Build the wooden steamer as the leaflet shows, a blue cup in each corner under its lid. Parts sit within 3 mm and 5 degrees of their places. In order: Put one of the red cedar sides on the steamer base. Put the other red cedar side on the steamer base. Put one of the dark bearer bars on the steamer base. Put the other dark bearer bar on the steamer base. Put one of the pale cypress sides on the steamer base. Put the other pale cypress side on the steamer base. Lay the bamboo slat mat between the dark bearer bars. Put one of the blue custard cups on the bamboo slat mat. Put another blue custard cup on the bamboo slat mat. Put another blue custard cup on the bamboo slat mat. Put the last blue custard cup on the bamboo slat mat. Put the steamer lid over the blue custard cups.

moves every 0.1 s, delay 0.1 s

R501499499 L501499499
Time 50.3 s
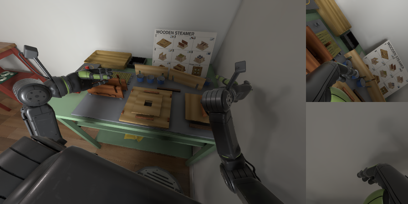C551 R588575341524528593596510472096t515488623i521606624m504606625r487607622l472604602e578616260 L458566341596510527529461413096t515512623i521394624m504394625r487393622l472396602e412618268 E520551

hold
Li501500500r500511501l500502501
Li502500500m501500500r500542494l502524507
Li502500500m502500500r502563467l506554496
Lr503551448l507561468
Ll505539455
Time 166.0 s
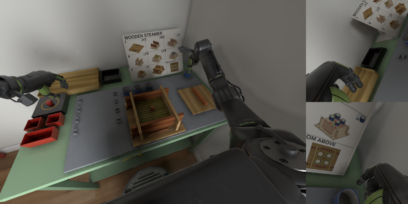C551 R568612418500600500520500598044t515506624i515587626m506543574r490540566l479539560e578584322 L399583335488594533476530408032t515477625i524429625m506430625r490460566l478461560e379585236 E481551

L457497501501483497500
L460498501501484498500
L464498501501485499500
L473498501500489500500
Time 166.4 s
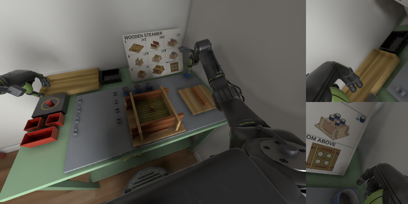C551 R568612418500600500520500598044t515506624i515587626m506543574r490540566l479539560e578584322 L380582336485594531501531405032t515477625i524429625m506430625r490460566l478461560e378583234 E481551

L483498500500493500500
L492498500500496500500
hold
L501499499
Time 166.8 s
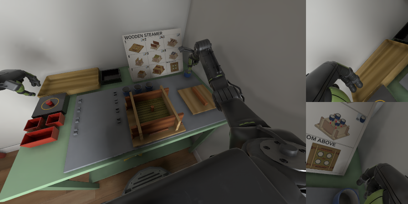C551 R568612418500600500520500598044t515506624i515587626m506543574r490540566l479539560e579584322 L371582337482594529513532406032t515477625i524429625m506430625r490460566l478461560e378582235 E481551

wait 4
L501499499
hold
hold
hold
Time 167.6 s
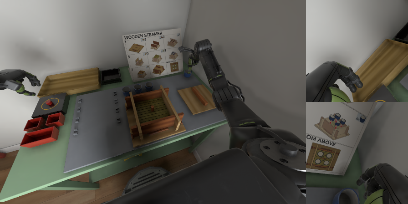C551 R568612418500600500520500598044t515506624i515587626m506543574r490540566l479539560e579584322 L372582337482594529513532406032t515477625i524429625m506430625r490460566l478461560e378582235 E481551

R500505499t500501500i500499500
R500512500i500501500
R500514499t500507500i500494500m500500499r500500499l500500499
R500512499t500501500i500498500m500501500r499500500l501500500
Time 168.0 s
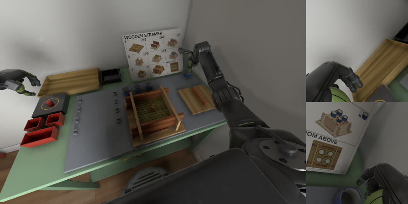C551 R568615419500600500520500598043t515507624i515587626m506543574r490540566l479539560e578585322 L372582337482594529513532406032t515477625i524429625m506430625r490460566l478461560e378582235 E481551

R500506499t500508500i500492500m500500499r500500499l500500499
Rt500498500i500501500m500500501r500500501l500500501
hold
Rt500503500i500495500
Rt500504500i500496500
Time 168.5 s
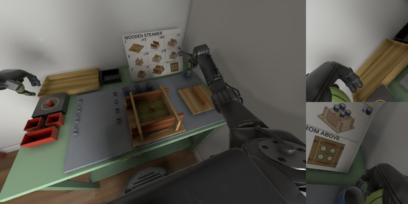C551 R568618419500600500520500598039t515510625i515584626m506543575r490540567l479539560e578586321 L372582337482594529513532406032t515477625i524429625m506430625r490460566l478461560e378582235 E481551

R500499499i500496500r500500499
Rt500504500i500496500l500500499
Rt500505499i500493499m500500499
Rt501516498i502483497m500500497r500500497l501500497
Rt502526495i503473494
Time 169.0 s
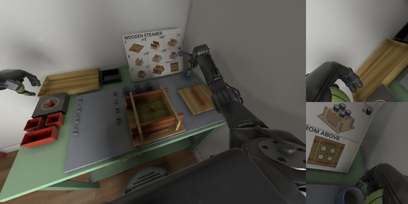C551 R568618419500600500520500598032t515514625i515579626m506543575r490540566l478539559e578586321 L372582337482594529513531406032t515477625i524429625m506430625r490460566l478461560e378582235 E481551

Rt502529494i503473493m500500497r500500497l501501497
R500494499t502531492i503471492m500500497r500500497l501500497
R500485499t502530493i503473493m500500497r500500497
R497474495500499500500t502527494i503474494m500500497r500500497l500500498
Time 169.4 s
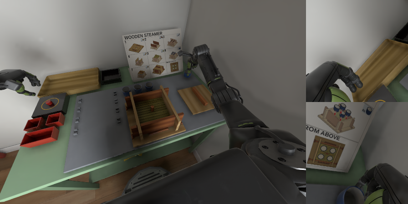C551 R568617418500600500520500598030t515515624i515576625m506544571r490540562l479540556e578586321 L372582337482594529513531406032t515477625i524429625m506430625r490460566l478461560e378582235 E481551

R492464488500495500500t502525495i503476495m500500497r500500497l500500498
R486461479500491500500t501522496i502479496m500500497l500500498
R479463470500486500500t501518497i501481497m500500497r500501498l500501498
R474470464499483500500t501517497i501483497m500500497r500501498
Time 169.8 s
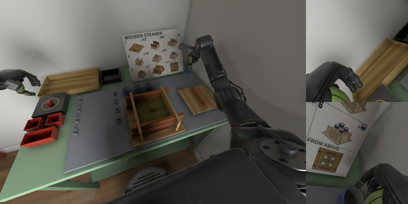C551 R565604414500600500514500599030t515516624i516577626m506544567r490540559l479539553e581584321 L372582337482594529513531406032t515477625i524429625m506430625r490460566l478461560e378582235 E481551

R472475461499482500500t501515497i501484497l500501499
R472480461499481500500t501514498i502485497m500501498r499501499l500501499
R472483461499481500500
R471486461499481500500t501518497i502483497r499501499l500501499
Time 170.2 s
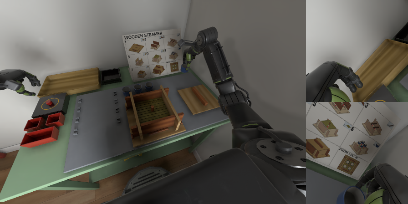C551 R553593399501600500488500599030t515515624i515577625m506544564r490541557l478541552e585586318 L372582337482594529513531406032t515477625i524429625m506430625r490460566l478461560e378582235 E481551

R471488460499481501500t501522496i502480496r500502499
R471490460499481501500t501524495i502478495
R471491461499481500500
R471492461499481500500e501501499
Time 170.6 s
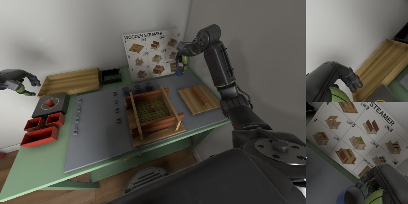C551 R541588383501600500461500592030t515515624i515577625m506545563r490543556l478542551e586589316 L372582337482594529513531406032t515477625i524429625m506430625r490460566l478461560e378582235 E481551

R471493461499481501500t501522496e507496499
R472495461499481501500t501521496i502479496e507495499
R472496461499481501500e506493500
R471497461500481501500t501520497i502481497e500495502
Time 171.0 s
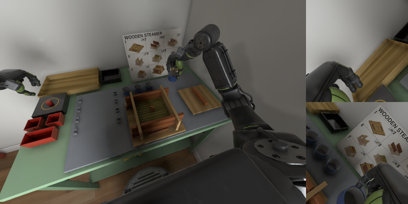C551 R529585366501600500437500578030t515515624i515577625m506545563r490543556l478542551e588588316 L372582337482594529513531406032t515477625i524429625m506430625r490460566l478461560e378582235 E481551

R471499461500482500500t501519497
R472502463499482500500t501518497i503482497e493502503
R474504465499483501500t500517498e498498502
R480506471499486501500t501516498i502484497e499500501
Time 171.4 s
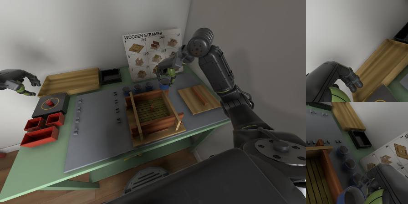C551 R516585351501600501419500558030t515515624i515577626m506545563r490543556l478542551e587587317 L372582337482594529513531406032t515477625i524429625m506430625r490460566l478461560e378582235 E481551

R488509481499491501500i501483497
R494507490t501518497i501482497
R498503496500498500500t501519496i502481496
R500500499500499500500
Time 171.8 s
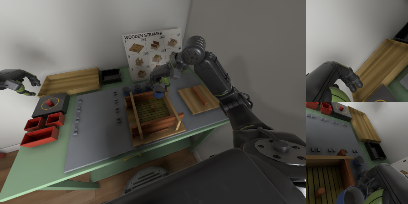C551 R510588342500600500411500546031t515515624i515577626m506545563r490543556l478542551e587588316 L372582337482594529513532406032t515477625i524429625m506430625r490460566l478461560e378582235 E481551

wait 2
Rt501521497i502480496
hold
R502500500t501522496
Rt501521496
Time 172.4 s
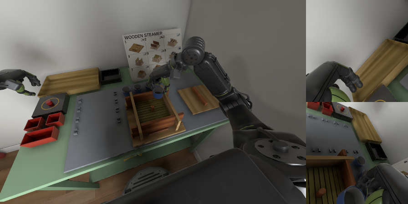C551 R509589342500600500411500545031t515515624i515577625m506545563r490543556l478542551e587588316 L372582337482594529513532406032t515477625i524429625m506430625r490460566l478461560e378582235 E481551

R502499500t501520496
hold
Rt501519497i501481496
hold
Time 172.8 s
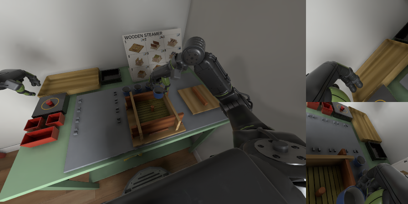C551 R510589342500600500411500545031t515515624i515577625m506545563r490543556l478542551e587588316 L372582337482594529513532406032t515477625i524429625m506430625r490460566l478461560e378582235 E481551

R500501500
R499505501i502482497
R499510501
R500514500t501518497i503483497
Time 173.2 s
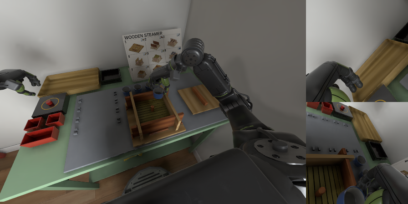C551 R509591343500600500411500545031t515515624i514577625m506545563r490543556l478542551e587589316 L372582337482594529513532406032t515477625i524429625m506430625r490460566l478461560e378582235 E481551

R501518499
R501521499t501517497i502483497
R501519499t501519497i502482497
R500515499t501520497i502481496
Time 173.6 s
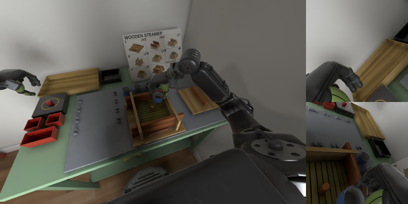C551 R509599343500600500411500545031t515515624i515577626m506545563r490543556l478542551e589593312 L372582337482594529513532406032t515477625i524429625m506430625r490460566l478461560e378582235 E481551

R500510499
R501507499 L501499499
R501503499
hold
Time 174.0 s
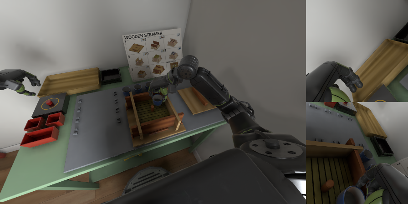C551 R509603343500600500411500545031t515515624i515577625m506545563r490543556l478542551e591595310 L372582337482594529513532406032t515477625i524429625m506430625r490460566l478461560e378582235 E481551

hold
R501501500t501515498i501486498
Rt500505500i500495500
Rt500499500i500501500
Rt500497500i500503500
Rt500496500i500504500
hold
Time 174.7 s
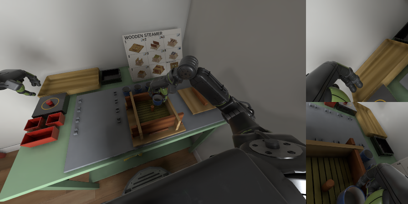C551 R509604343500600500411500545035t515512624i515579626m506545563r490543556l478542551e591595310 L372582337482594529513531406032t515477625i524429625m506430625r490460566l478461560e378582235 E481551

Rt500499500i500502500m500499503r500499502l500499501
Ri500501500m500500506r500497504l501497503
R501497499m500500506r500499505l501498505
R501489499m500500506r500499503
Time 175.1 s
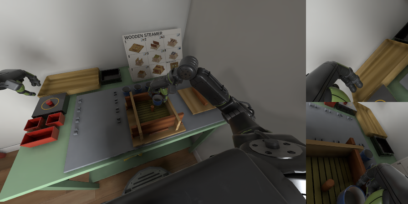C551 R509604343500600500411500545037t515511624i515582626m506544567r490541559l478540553e591595310 L372582337482594529513532406032t515477625i524429625m506430625r490460566l478461560e378582235 E481551

R502480501501501501500m500499505r500500502l500500502
R507476509505505503500m500499504r500500502l500501503
R513476518508509505500r500500502
R518478525510511506500r500500502l500500503
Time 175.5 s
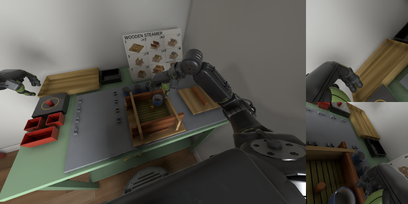C551 R511596346498600505413496549037t515511624i515582626m506543573r490541562l478540557e591593311 L372582337482594529513531406032t515477625i524429625m506430625r490460566l478461560e379582235 E481551

R520480529511513506500r500500502
R521482532511514506500r500500502
R521483533510515505500m500501501r500500502
R521484532509515504500
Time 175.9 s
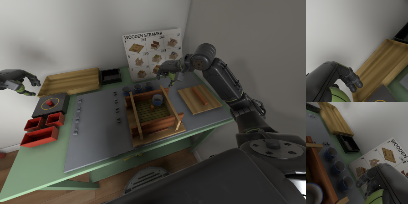C551 R519588360491597521425480563037t515511624i515582626m506543574r490541565l478539559e596590309 L372582337482594529513532406032t515477625i524429625m506430625r490460566l478461560e378582235 E481551

R518486528508513503500r500499501
R513489520506509502500
R509493512504506501500
R505496506503503501500
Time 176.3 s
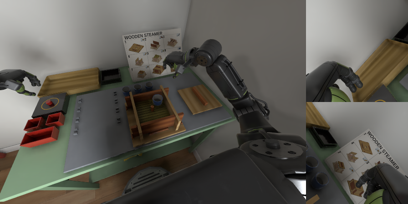C551 R526583371492594532438470572037t515511624i515582626m506544575r490540566l478539559e598589308 L372582337482594529513531406032t515477625i524429625m506430625r490460566l478461560e378582235 E481551

hold
hold
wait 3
R499499498
hold
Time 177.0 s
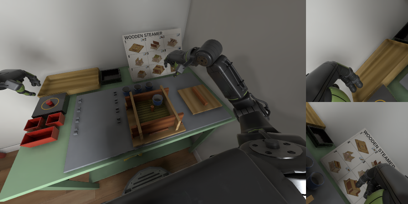C551 R527582372492594534439469573037t515511624i515582626m506544575r490540566l478539559e599589308 L372582337482594529513532406032t515477625i524429625m506430625r490460566l478461560e378582235 E481551

hold
hold
B498503500
B494512499
